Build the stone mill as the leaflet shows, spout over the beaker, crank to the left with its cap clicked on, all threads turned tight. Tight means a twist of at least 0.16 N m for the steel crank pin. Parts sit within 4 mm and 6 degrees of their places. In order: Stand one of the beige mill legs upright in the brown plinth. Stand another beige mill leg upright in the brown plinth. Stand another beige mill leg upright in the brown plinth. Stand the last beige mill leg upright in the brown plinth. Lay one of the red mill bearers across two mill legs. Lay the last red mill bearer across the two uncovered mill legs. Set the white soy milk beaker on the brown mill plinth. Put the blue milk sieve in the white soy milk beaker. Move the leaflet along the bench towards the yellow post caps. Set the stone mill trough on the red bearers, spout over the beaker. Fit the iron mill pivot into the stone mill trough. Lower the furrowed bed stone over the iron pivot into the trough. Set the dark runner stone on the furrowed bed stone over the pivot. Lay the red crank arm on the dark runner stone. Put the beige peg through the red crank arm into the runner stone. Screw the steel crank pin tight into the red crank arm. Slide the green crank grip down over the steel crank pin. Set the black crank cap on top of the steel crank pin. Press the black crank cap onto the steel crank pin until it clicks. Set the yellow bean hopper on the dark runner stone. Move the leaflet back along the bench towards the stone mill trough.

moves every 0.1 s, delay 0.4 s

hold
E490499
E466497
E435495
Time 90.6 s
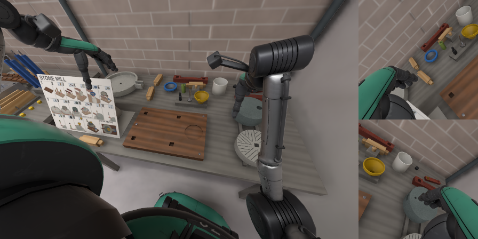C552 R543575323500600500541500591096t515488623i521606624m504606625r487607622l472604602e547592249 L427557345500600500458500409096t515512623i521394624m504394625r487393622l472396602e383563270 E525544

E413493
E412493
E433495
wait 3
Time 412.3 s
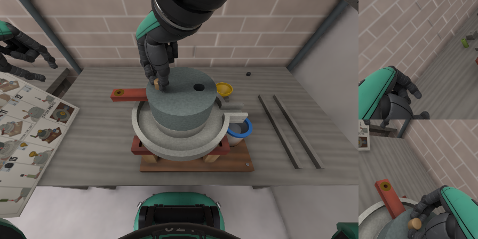C557 R488545303500600500448500586016t515530624i524561625m506561625r490543556l478542551e583520289 L416546316511597523459526413013t515473624i515432625m507457574r490460566l478461559e379566231 E500542

Rl500500502
Rr500500504l500500502
Rr500500502
Rr500500502
Rl501500501
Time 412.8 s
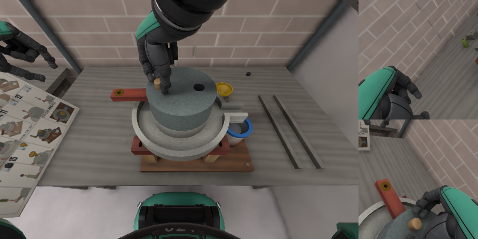C557 R488546303500600500448500586036t515521624i523572625m506572625r490541560l478540556e583520289 L416546316511597523459526413013t515473624i515432625m507457574r490460566l478461559e379566231 E500542

R500499500r500500502l501500501
R500497500r500499501
R501490500l500499501
R501483499
R500479499
R500479499
R500487500
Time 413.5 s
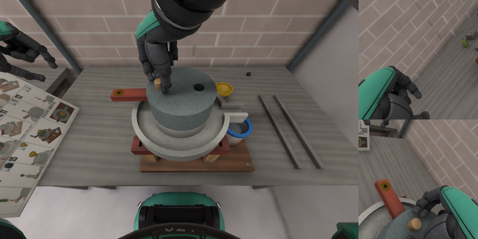C557 R488545303500600500449500586037t515520624i523573625m506573625r490541566l479540559e583520289 L416546316511597523459526413013t515473624i515432625m507457574r490460566l478461559e379566231 E500542

R500495500
hold
hold
hold
B500502506
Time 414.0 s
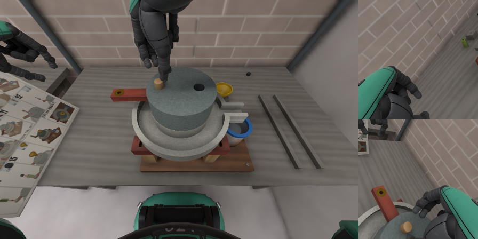C557 R488537303500600500449500586037t515520624i523573625m506573625r490540566l478539559e582516289 L416546316511597523459526413013t515473624i515432625m507457574r490460566l478461559e379566231 E500542

B501507520
B503515538
B504521554
B504525563
B504525565
B504523559
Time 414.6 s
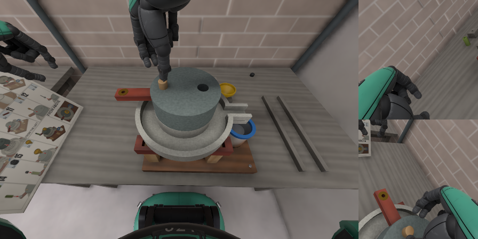C556 R488537303499600500449500586037t515520624i523573625m506573625r490540566l478539559e583516288 L416546316511597523459526413013t515473624i515432625m507457574r490460566l478461559e378566233 E500542

B503517545
B501510526
hold
hold
hold
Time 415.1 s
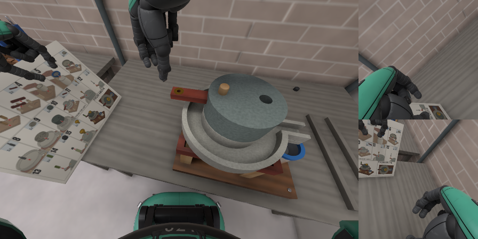C557 R488537303500600500449500586037t515521624i523573625m506573625r490540566l478539559e582516289 L416546316512597523459526413013t515473624i515432625m507457574r490460566l478461559e379566231 E500542

hold
hold
hold
hold
hold
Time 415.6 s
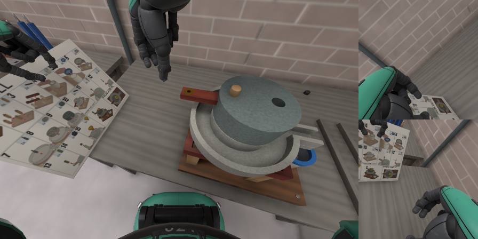C556 R488537303499600500449500586037t515521624i523573625m506573625r490540566l478539559e581516289 L416546316511597523459526413013t515473624i515432625m507457574r490460566l478461559e378566231 E500542

hold
hold
R516495506500493500500
R534491512500486500500
R547490516500482500500
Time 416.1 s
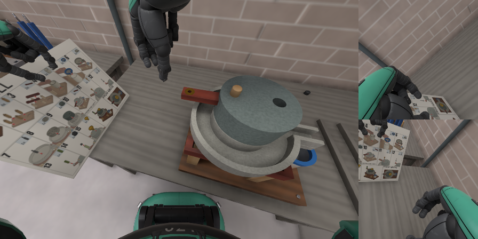C557 R488537303500600500449500586037t515521624i523573625m506573625r490540566l478539559e582516289 L416546316511597523459526413013t515473624i515432625m507457574r490460566l478461559e378566231 E500542

R549493517500481500500
R548496518500480500500
R547499518500480500500
R547502518501480500500e527515476
R548505517501479499500e522511478
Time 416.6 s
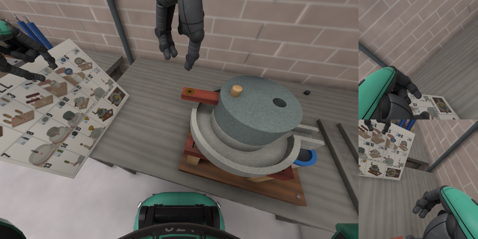C557 R499534307500600499436500577037t515521624i523573625m506573625r490540566l478539559e592521284 L416546316511597523459526413013t515473624i515432625m507457574r490460566l478461559e379566231 E500542

R548507517500479499500
R547510517500479499500
R546513518500480500500
R545515517500480500500
R545518517500480499500
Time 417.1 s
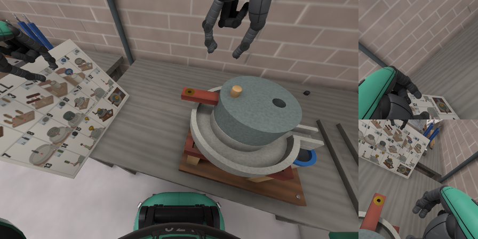C556 R525535316500600499412500547037t515521624i523573625m506573625r490540566l478539559e608530273 L416546316511597523459526413013t515473624i515432625m507457574r490460566l478461559e379566231 E500542

R544520516501479499500
R542523516501479499500
R540525515501479499500
R539528514500480499500e496504505
R538530514500480499500e495503506
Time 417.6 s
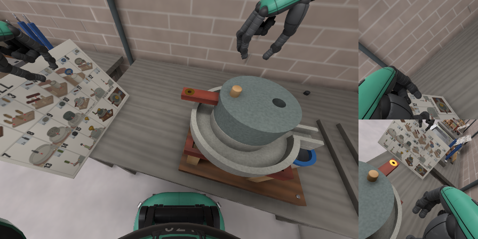C556 R548542325500600498401500513037t515521624i523573625m506573625r490540566l478539559e612536267 L416546316511597523459526413013t515473624i515432625m507457574r490460566l478461559e379566231 E500542

R535533513501480499500
R532536512501479499500
R530539511500479499500e491501510
R528540510500479499500e491496510
R526541510501480499500e490496511
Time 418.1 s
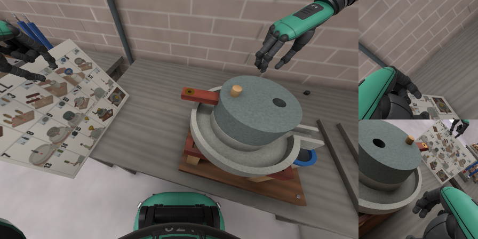C557 R568556332500600498403500478037t515521624i523573625m506573625r490540566l478539559e611539268 L416546316511597523459526413013t515473624i515432625m507457574r490460566l478461559e379566231 E500542

R522543508501480500500e488500513
R519544507501480500500e486501513
R516541506501481499500e485501514
R512535505501484499500e486502512
R508528503501488499500e488504510
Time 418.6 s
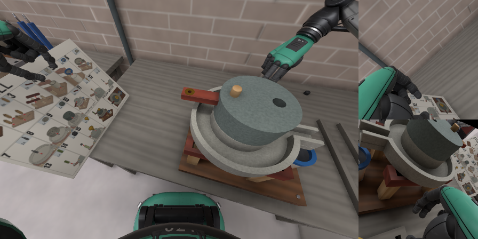C556 R583576337501600498417499445037t515521624i523573625m506573625r490540566l478539559e606540273 L416546316511597523459526413013t515473624i515432625m507457574r490460566l478461559e378566231 E500542

R505516502501493500500e493503505
hold
hold
R499499500500500499500
hold
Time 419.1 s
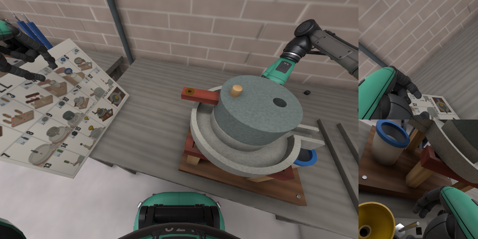C557 R589594339501600499435499424037t515521624i523573625m506573625r490540566l478539559e599541280 L416546316511597523459526413013t515473624i515432625m507457574r490460566l478461559e379566231 E500542

hold
hold
R500510500500495500500
R500521500500491500500
R500529500499492500500
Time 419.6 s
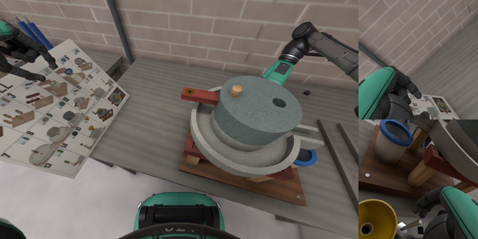C556 R589594340501600499435500424037t515521624i523573625m506573625r490540566l478539559e599541280 L416546316511597523459526413013t515473624i515432625m507457574r490460566l478461559e379566231 E500542

R501528500500496500500
R501524500
R500518500
R500510500
hold
hold
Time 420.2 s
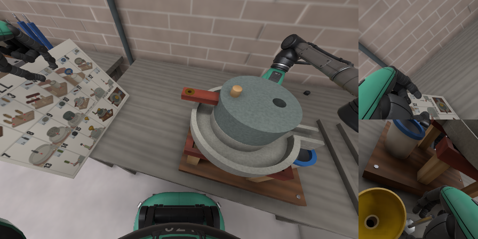C557 R589604340501600498443499418037t515521624i523573625m506573625r490540566l478539559e595545282 L416546316511597523459526413013t515473624i515432625m507457574r490460566l478461559e379566231 E500542

hold
Rt500504500i500496500m500496500
hold
Rt500504500i500496500
Rt500504500i500496500m500496500
Ri500496500
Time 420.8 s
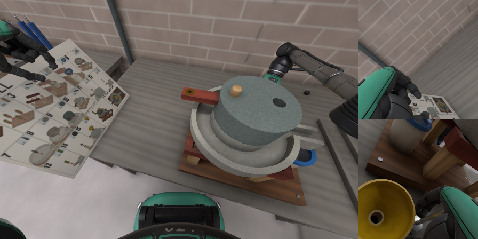C556 R590609340501600499443500418037t515521624i523573625m506573625r490540566l478539559e593547283 L416546316511597523459526413013t515473624i515432625m507457574r490460566l478461559e379566231 E500542

Rt500503500i500496500m500496500
Rt500503500i501500500m500496500
Rt500504500i500501500m500501500
Rt500499500i500499500m500501500
Rt501506499i499496499m500497499
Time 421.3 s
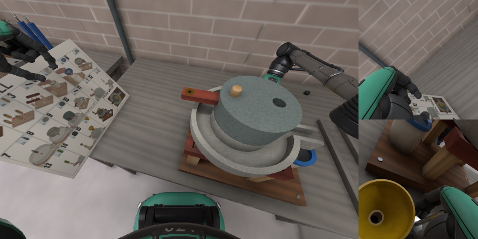C556 R590609340501600499443500418025t515526624i523567625m506567625r490540566l478539559e593547283 L416546316511597523459526413013t515473624i515432625m507457574r490460566l478461559e379566231 E500542

Rt501512497i499492498m500493498r500500497l501501498
Rl501501497
R500495500t501512497r500500497
R499486500m500494498r500500497l501501498
R499478500500503500500r500500497l501500498
R499474499500509500500l500500498
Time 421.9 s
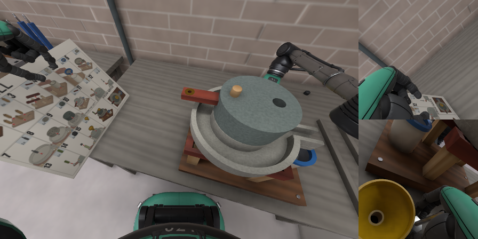C556 R590609340501600499443500418022t515529624i523566625m506566625r490540565l478539559e593547283 L416546316511597523459526413013t515473624i515432625m507457574r490460566l478461559e379566231 E500542

R498475498500514500500t500511497r500500497l500500498
R498477498500518500500t500513496i499493499m499493498l500500498e518491489
R498478498499519500500t501515495i499492498m499492497r500501497l500501498
R499477497500519501500t501517495i499491498m500491497l500501498
R498475497500519501500l500501498
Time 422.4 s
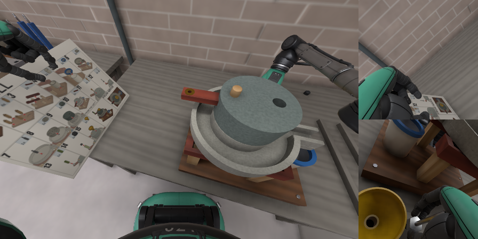C557 R589602340501600499439500421021t515529624i524565625m506565625r490540561l479540555e596544281 L416546316511597523459526413013t515473624i515432625m507457574r490460566l478461559e379566231 E500542

R498473497500519500500t501517495m500490497r500501499
R498471497500519500500l500501499
R498471497500519500500
R498472497500519501500r500501499
R498471497500519501500
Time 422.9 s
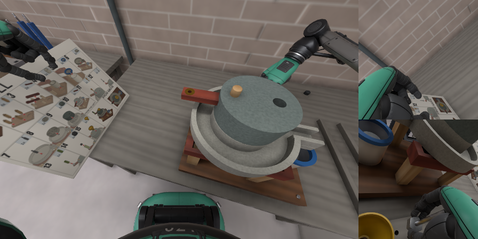C557 R588590339501600499417500444020t515530624i524564625m506565625r490541557l478541552e605541274 L416546316511597523459526413013t515473624i515432625m507457574r490460566l478461559e379566231 E500542

R498471497500519500500
R497471497500519500500m500490496r499501499
R497472497500518500500e511489483
R498474498500517500500
R499477498501515500500
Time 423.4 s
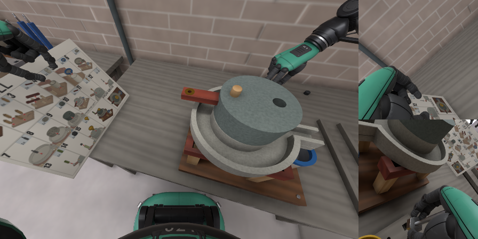C557 R587577337501600498403500474019t515530624i524564625m506565625r490542556l478542551e612538266 L416546316511597523459526413013t515473624i515432625m507457574r490460566l478461559e379566231 E500542

R499481498501513500500
R499487498500509500500
R499493499
hold
hold
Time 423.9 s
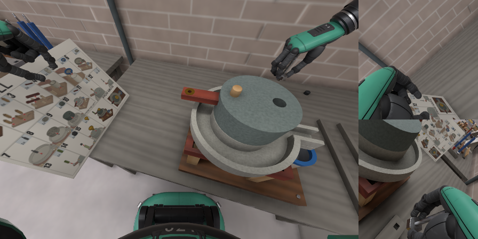C557 R586564336501600498400502502019t515530624i524564625m506565625r489543556l478542551e617533259 L416546316511597523459526413013t515473624i515432625m507457574r490460566l478461559e379566231 E500542

R500499500
R500496500 L500497499
R500491499e498498501 L500492499e500493499
R500486499e497494500 L500487499e501487498
R500482499501500500500e496488500 L500482498501500500500e502482496
R500480498e495485500 L500480498e501479495
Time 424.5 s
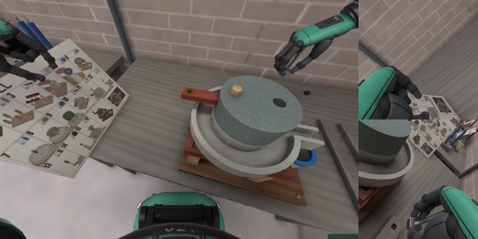C557 R586560336502600499401502513019t515530624i524564625m506565625r489543556l478542551e618532257 L416546316511597523459526413013t515473624i515432625m507457574r490460566l478461559e379566231 E500542

R500476499e494482500 L500475499e500474496
R500472500e493480502 L500472500e499470497
R500472500500500500500e493479502 L499472500e499470497
R500474499e493479501 L499474500e499472496
R500477500e494478500 L500477499e500474496
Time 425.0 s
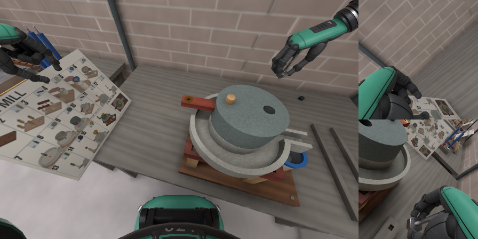C555 R586560339501600499401501513019t515530624i524564625m506565625r489543556l478542551e617535261 L416546319511596524459527413013t515473624i515432625m507457574r490460566l478461559e379566233 E500542

R500478500e494479500 L500478500e500475496
R500479500e494480500 L500478500e500475496
R500478500e495479500 L500478500e501476496
R500478500e494478500 L500478500e500476496
R500478500e495479500 L500479500e500476496
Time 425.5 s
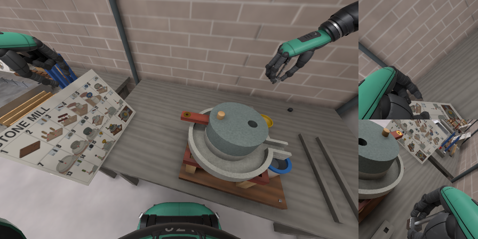C551 R586561346501600500401501513019t515530624i524564625m506565625r489543556l478542551e613540268 L416547325511596524459527413013t515473624i515432625m507457574r490460566l478461559e378567239 E500542

R500479500e495479500 L500479500e500476497
R500479500e495480501 L500478500e500477497
R500478500e495480501 L500478500e500477498
R500480500e495481500 L500480500e501478497
R500480499e495479500 L500480500e501477497
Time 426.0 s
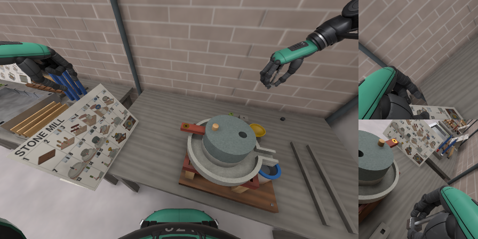C548 R586563351501600500401501513019t515530624i524564625m506565625r489543556l478542551e610542274 L416550331511596524459527413013t515473624i515432625m507457574r490460566l478461559e378567242 E500542

R500477500e495477500 L500478500e501475497
R499476500e494476501 L500477500e500474498
R500478500e495477501 L500477500e500475498
R500478500e495478501 L500477500e500475498
R500477500e495477502 L499476500e500475499
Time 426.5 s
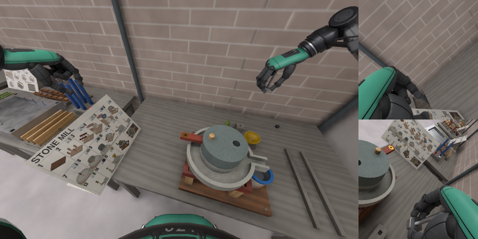C546 R586565355501600500401501513019t515530624i524564625m506565625r489543556l478542551e608544278 L416551335511596524459527413013t515473624i515432625m507457574r490460566l478461559e378567245 E500542

R500477500499500500500e495478501 L499477500e500476499
R500479500e495479502 L500480500e500478499
R500481500e496482501 L500482500e500479499
R500482500e497483500 L500482500e501480499
R500481500e496482501 L500481500e501479499
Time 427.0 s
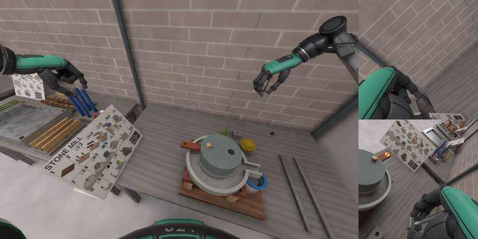C544 R586566358501600500401501513019t515530624i524564625m506565625r489543556l478542551e605544282 L416552338511596524459526413013t515473624i515432625m507457574r490460566l478461559e378566247 E500542

R500479500e496481501 L500479500e501477500
R499479500m499489495e496481501 L500479500499500500500e500477500
R500483500e497483501 L500483500e501480499
R500487500e497486500 L500487500e502484497
R500492500e497493501 L500492500e501490497
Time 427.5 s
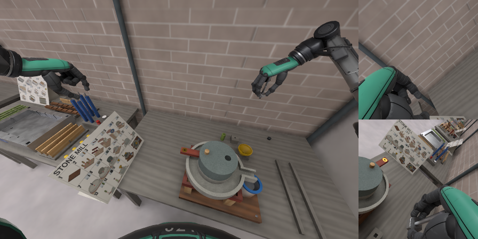C543 R586567360501600499401501513019t515530624i524564625m506565625r489543556l478542551e603546284 L416553340511596524459526413013t515473624i515432625m507457574r490460566l478461559e378566248 E500542

R500496500e497499501 L500496500
hold
hold
hold
hold
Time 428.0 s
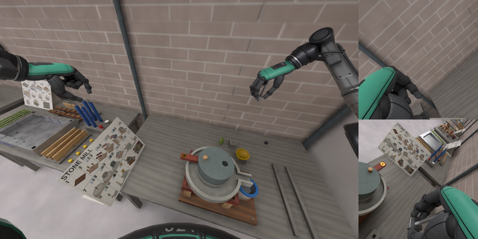C543 R586570361501600499401501513019t515530624i524563625m505564625r489543556l478542551e601549286 L416556341511597523459526413013t515473624i515432625m507457574r490460566l478461559e379568248 E500542

R486506494500493500500
R473515488500486500500
R463523485500482500500e499516496
R462524485500481500500e499512497
R461525484500480500500e497512499
